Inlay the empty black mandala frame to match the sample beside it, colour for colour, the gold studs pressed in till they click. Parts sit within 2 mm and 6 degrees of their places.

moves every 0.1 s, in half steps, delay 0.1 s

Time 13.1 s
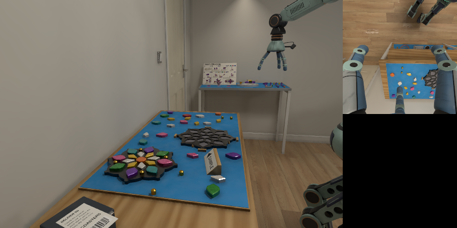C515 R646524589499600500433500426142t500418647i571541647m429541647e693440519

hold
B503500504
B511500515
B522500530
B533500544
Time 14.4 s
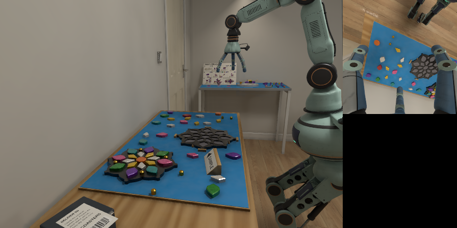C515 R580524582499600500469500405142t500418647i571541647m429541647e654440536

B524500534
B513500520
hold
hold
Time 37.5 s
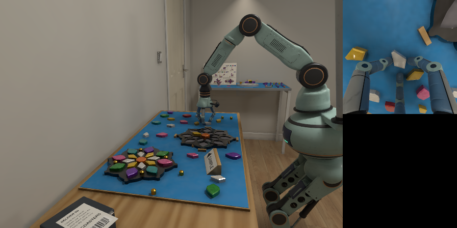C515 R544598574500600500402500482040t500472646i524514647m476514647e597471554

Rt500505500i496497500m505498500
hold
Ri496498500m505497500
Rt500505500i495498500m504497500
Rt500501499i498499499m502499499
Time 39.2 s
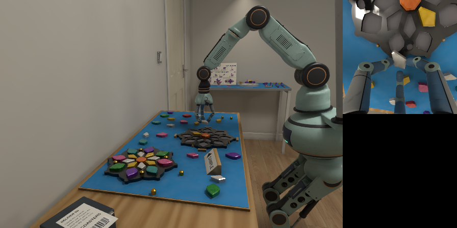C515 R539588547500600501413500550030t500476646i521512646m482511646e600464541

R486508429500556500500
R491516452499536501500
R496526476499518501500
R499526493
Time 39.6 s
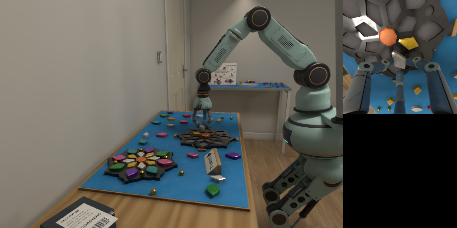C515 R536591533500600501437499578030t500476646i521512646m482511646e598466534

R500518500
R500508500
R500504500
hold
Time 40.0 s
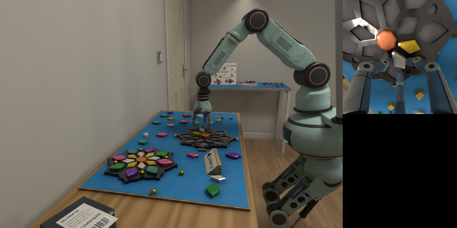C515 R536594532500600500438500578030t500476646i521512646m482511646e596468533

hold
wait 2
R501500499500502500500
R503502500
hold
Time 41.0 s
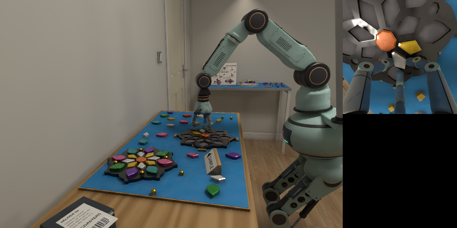C515 R537596532500600500438500579030t500476646i521512646m482511646e595469533

hold
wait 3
R500502500t500501500
Rt500499500i499500500
Rt500498500i502501500m498501500
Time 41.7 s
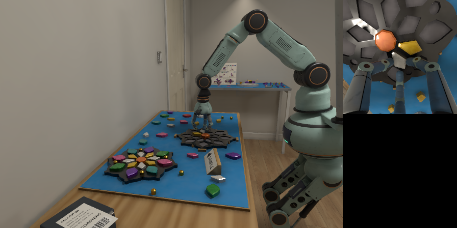C515 R537596532500600500438500579030t500476646i521512646m482511646e595469533

hold
R500496500
R500486500
R493472504m498501500
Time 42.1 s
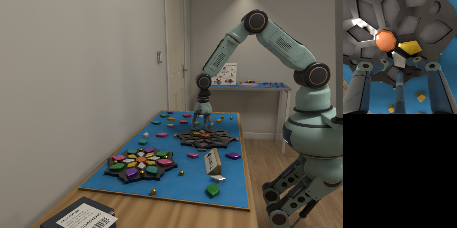C515 R537596532500600500438500579033t500474646i522513646m480512646e595469533

R484464513500496500500
R463470528500490500500m498501501
R445486544499484499500m498501501
R427496557499480499500
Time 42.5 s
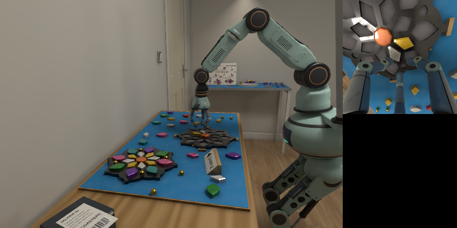C515 R533589535500600500436500577035t500474646i523513646m479512646e596468535

R418500565500478500500
R417502567501476501500
R415502565501476501500
R415504565501476501500
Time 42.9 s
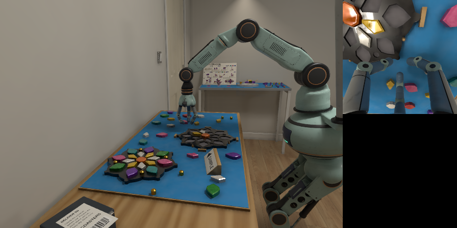C515 R515589549501600500424501565036t500474646i523513646m477513647e588480541

R420506564500476500500
R438512551499482501500
R452518537500488503500
R472514520501492501500
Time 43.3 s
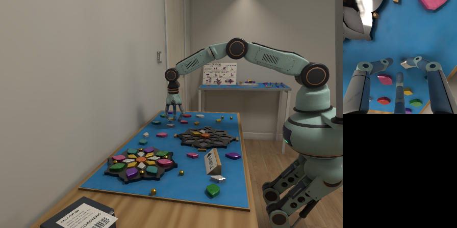C515 R499590562501600499414501551036t500474646i523513646m477513647e579500547

R486510509501496501500
hold
hold
hold
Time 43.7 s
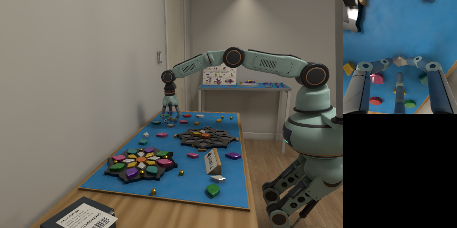C515 R495592565500600500412501548036t500474646i523513646m477513647e577507548

hold
hold
R500506500
R501512501
R501518501
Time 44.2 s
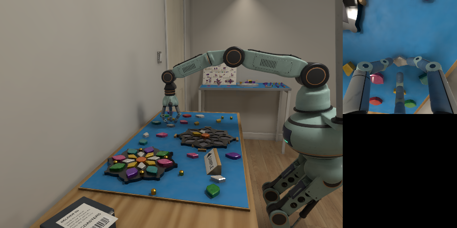C515 R495593565500600500412500548036t500474646i523513646m477513647e577507548

R500522500
R500520500
R500516500
hold
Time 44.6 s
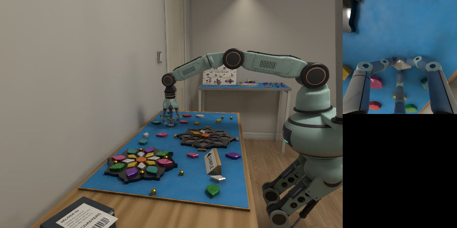C515 R495597565500600500412500548036t500474646i523513646m477513647e576509549

hold
hold
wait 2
Rt500504501i497498501m504498500
hold
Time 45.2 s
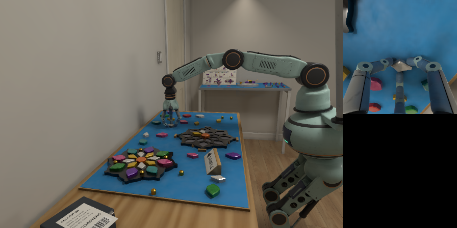C515 R495598565500600500412500548036t500474646i523513646m477513647e576510549

Rt500504500i496498500m504497500
Rt500506500i495497500m504497500
Rt500504500i495497500m501500500
Rt500502499i497499499m503498499
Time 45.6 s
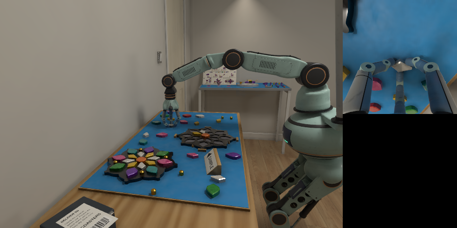C515 R495598565500600500412500548028t500478647i520511647m481511647e576510549

R500498500i497499498m504498498
R499490501
R503474497t500502499
R511456491500498500500
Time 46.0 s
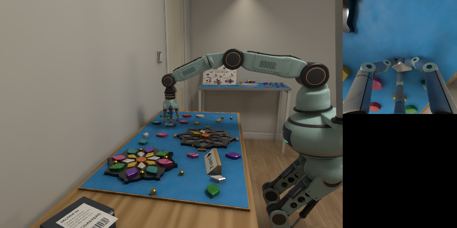C515 R495597565500600500412500548027t500479647i518510647m481511647e576510549

R527454476500496500500
R548466457500492500500
R571480440500490500500
R585492432500488500500
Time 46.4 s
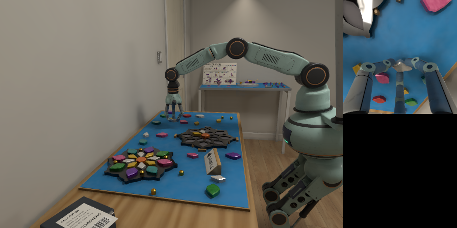C515 R501589559500600500411500545027t500479647i519510647m481511647e581494546

R592496425499486499500
R593498423500486497500
R594500419500486497500
R594500419499486499500
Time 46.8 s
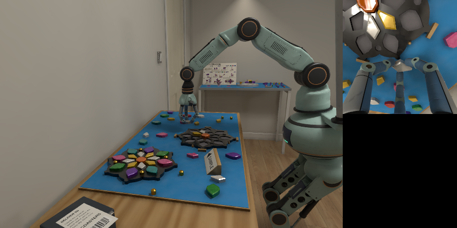C515 R520587544499600500407499536027t500479647i519510647m481511647e591474538

R592500425499488499500
R590500426500488497500
R580502433500488497500
R562508446499490499500
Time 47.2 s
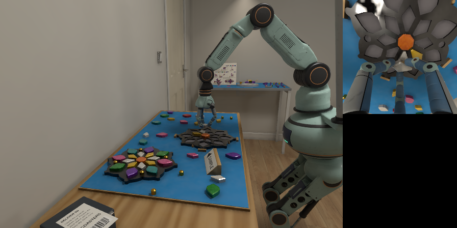C515 R541588527499600501404499527027t500479647i519510647m481511647e601463531

R539518466499494499500
R518528484i498500499m503497498
R506530494
R500520500499500499500
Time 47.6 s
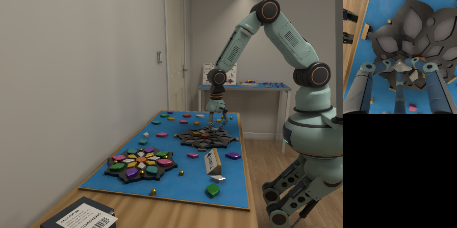C515 R551591519500600500402499521027t500479647i519510647m481511647e603460527

R500510500
hold
hold
hold
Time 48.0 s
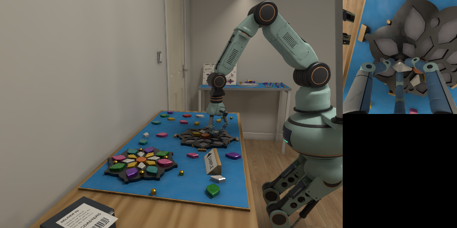C515 R551594518500600500402500521027t500479647i519511646m480511646e601462527

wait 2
R501500501500494500500
R501502501500490500500
R500504500500492500500
R500506500
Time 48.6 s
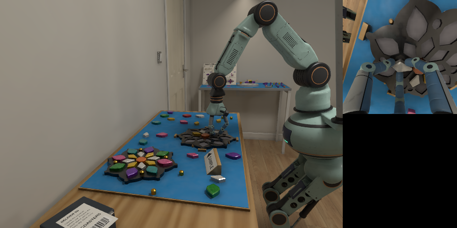C515 R551595519500600500401500517027t500479647i519511646m480511646e601462527

R500508500
R501508499
R500506500
hold
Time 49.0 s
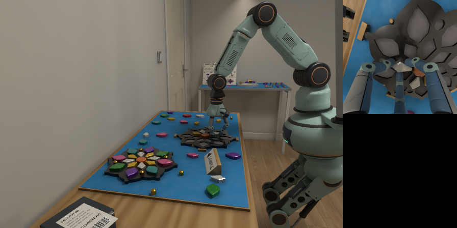C515 R551596518500600500401500516027t500479647i519511646m480511646e601463527

R500500500
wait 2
Rt500501500i499500500m502499500
R500502500t500499500i500499500m501500500
Rt500498500i502501500m498501500
Rt500497500
R500496500m498501500
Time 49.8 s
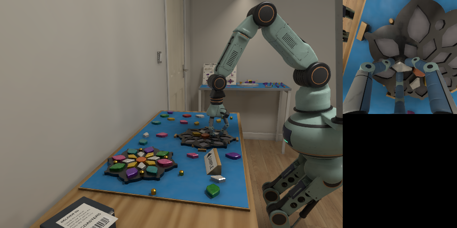C515 R551596518500600500401500516029t500478646i519511646m480511646e600463527

R500486503i502501500
R503470508t500499500i501501500
R507460521500498500500
R516466547500496500500
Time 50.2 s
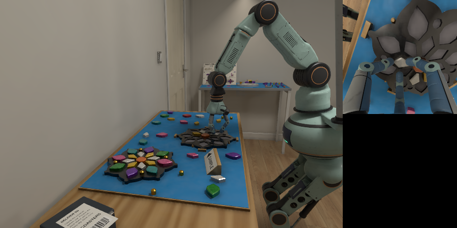C515 R551592520500600500401500516032t500476647i521512646m479512646e602461528

R521482572500494500500
R527492595500494500500
R533498606500492500500
R534500610501492499500
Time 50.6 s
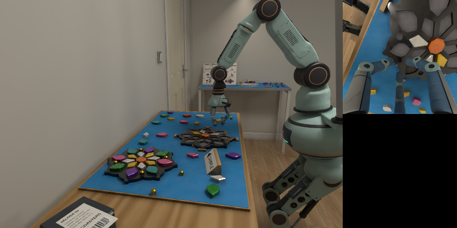C515 R556588538499600499401499511033t500476647i521512646m479512646e608456535

R534500613501492499500
R537500616501492499500
R537500613501492499500
R534500613501492499500
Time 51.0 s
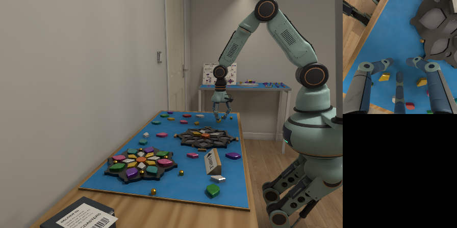C515 R564588563500600499400500505033t500476647i521512646m479512646e612455545

R534502613501492501500
R534504610501492501500
R531506602501494499500
R526514585501494499500
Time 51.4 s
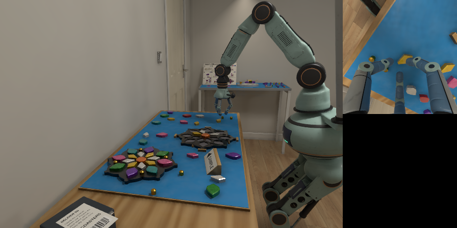C515 R572588587499600499400499499033t500476647i521512646m479512646e614456556

R519520564
R510516535503498500500
R504510516
hold
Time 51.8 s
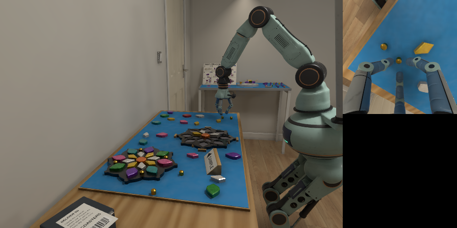C515 R575592599499600500400499496033t500476647i521512646m479512646e614460564

R500502500
hold
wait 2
R500506500t500505500i496498500m504498500
R500512500
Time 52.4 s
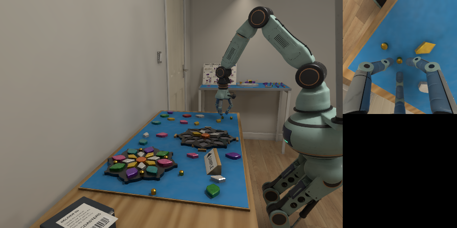C515 R575592599500600500400500496032t500476647i521512646m479512646e614460565

R500520500t500505500m504498500
R501524501t500502499m502499499
R501520501t500502499i498499499m503499499
R500516500i499499500m502499500
